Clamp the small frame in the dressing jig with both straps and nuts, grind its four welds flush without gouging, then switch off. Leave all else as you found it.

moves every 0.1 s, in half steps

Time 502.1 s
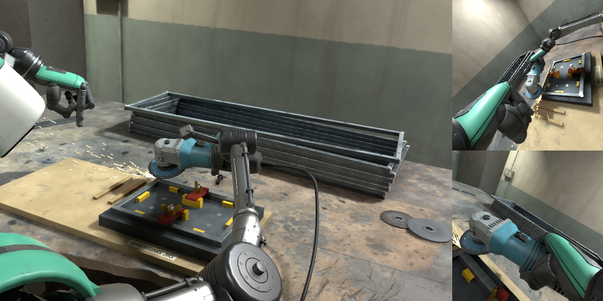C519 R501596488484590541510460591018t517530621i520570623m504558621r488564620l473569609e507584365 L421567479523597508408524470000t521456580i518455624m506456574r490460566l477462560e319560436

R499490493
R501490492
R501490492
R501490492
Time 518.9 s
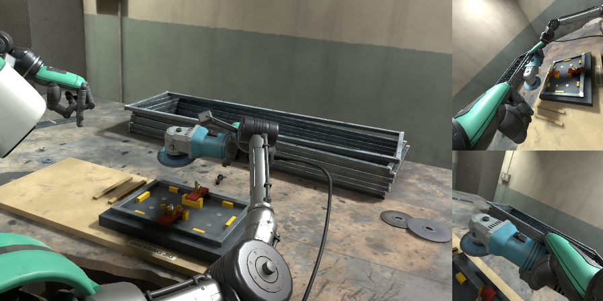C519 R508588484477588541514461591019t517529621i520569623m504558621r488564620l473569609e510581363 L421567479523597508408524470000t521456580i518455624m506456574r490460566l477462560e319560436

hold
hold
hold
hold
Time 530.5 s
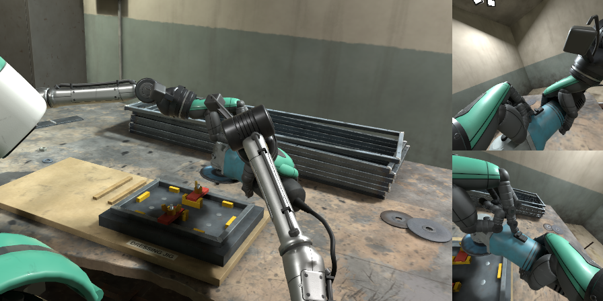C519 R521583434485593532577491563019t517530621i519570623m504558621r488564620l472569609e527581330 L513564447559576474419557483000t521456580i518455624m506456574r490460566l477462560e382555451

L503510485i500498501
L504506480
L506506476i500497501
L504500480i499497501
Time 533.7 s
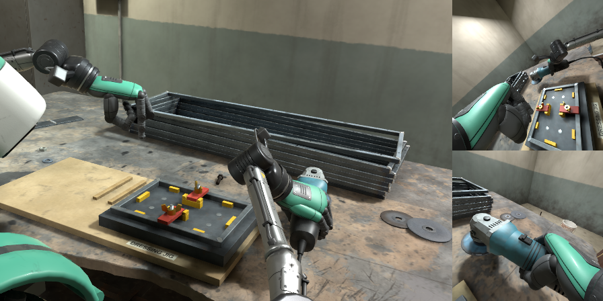C519 R548605441515590540599488489019t517530621i520570623m504558621r488564620l472569609e521587342 L458564459534594506408534482000t521456580i517452625m506456574r490460566l477462560e338549446

R497512497e501510492
Re503502495
hold
hold
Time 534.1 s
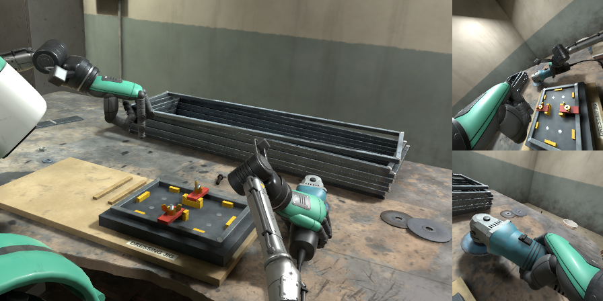C519 R549609441516590541599488490019t517530621i520570623m504558621r488564620l472569609e521588342 L458564459534594506408534482000t521456580i517452625m506456574r490460566l477462560e338549446

R498484494506500498500
hold
hold
hold
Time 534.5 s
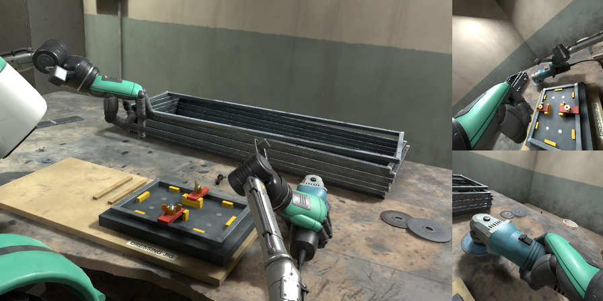C519 R549608441516590541599487490019t517530621i520570623m504558621r488564620l472569609e521588341 L458564459534594506408534482000t521456580i517452625m506456574r490460566l477462560e338549446

R495486497505500496500 L495496497
hold
R496488495
R498492494
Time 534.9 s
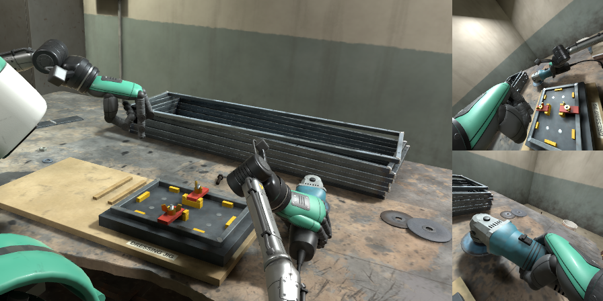C519 R549609441517590541599486490019t517530621i520570623m504558621r488564620l472569609e521588341 L458564459534594506408534482000t521456580i517452625m506456574r490460566l477462560e338549446

R498496494
R496496495506500498500
R497496497
R496496495
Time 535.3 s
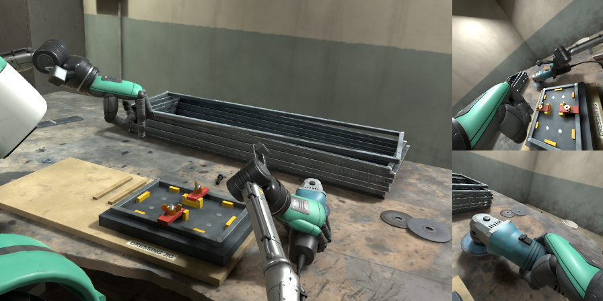C519 R549611441517590541599486490019t517530621i520570623m504558621r488564620l472569609e521590341 L458564459534594506408534482000t521456580i517452625m506456574r490460566l477462560e338549446

R496496495
R496496495506500498500
R496496495
R496498495
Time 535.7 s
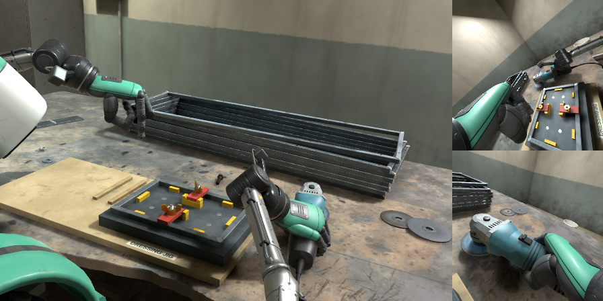C519 R549614441517590541598486490019t517530621i520570623m504558621r488564620l472569609e521591340 L458564459534594506408534482000t521456580i517452625m506456574r490460566l477462560e338549446

R497496497
R497496497
R496496495
R496498495
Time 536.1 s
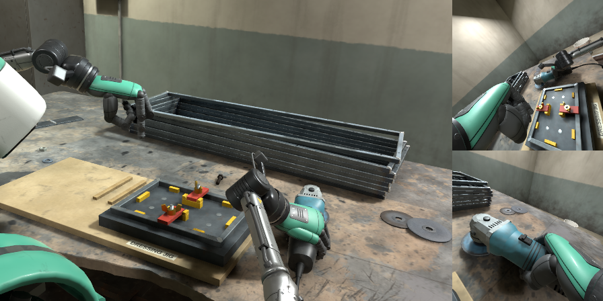C519 R549615441518589541598485490019t517530621i520570623m504558621r488564620l472569609e520591340 L458564459534594506408534482000t521456580i517452625m506456574r490460566l477462560e338549446

Rr500498500
R497486497
R497486497
hold
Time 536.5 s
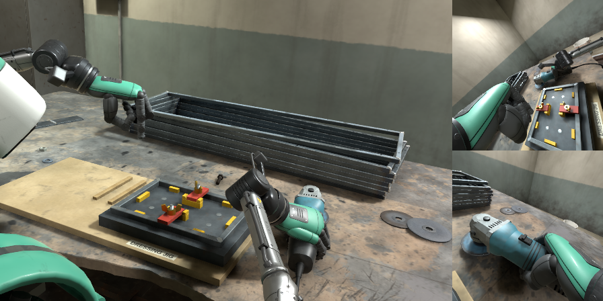C519 R549615441517590541598485490019t517530621i520570623m504558621r488564620l472569609e520591340 L458564459534594506408534482000t521456580i517452625m506456574r490460566l477462560e338550446

hold
Rr499500501
hold
R496486495504500499500
Rr500501501
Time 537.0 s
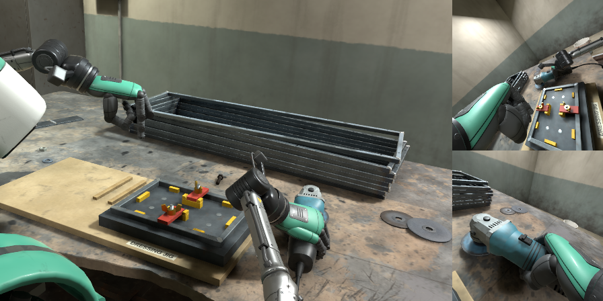C519 R549615441517590540598485490019t517530621i520570623m504558621r488564621l472569609e520591340 L458564459534594506408534482000t521456580i517452625m506456574r490460566l477462560e338549446

hold
Rr500502501
R499496498503500500500t502526491i501485497
Rt501509498i500495500r500501500l500499500
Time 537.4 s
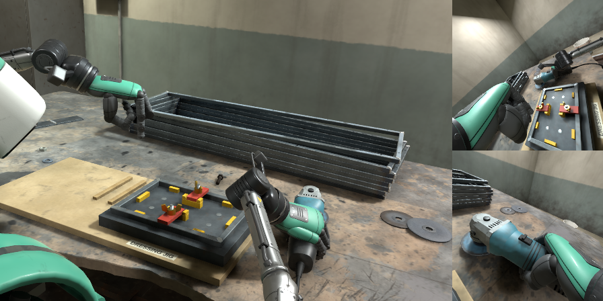C519 R549615441517590539598486491020t517529621i520570624m504558621r488564620l472569609e520591341 L458564459534594506408535482000t521456580i517452625m506456574r490460566l477462560e338549446

Rt500499500i500501500m500501500r500501500l500501500
Rm500502500r500502500l500502500
Rt500500499i500500499m500503500r500503501l500503500
Rt500501499i501500500m500503500r500504501l500503500
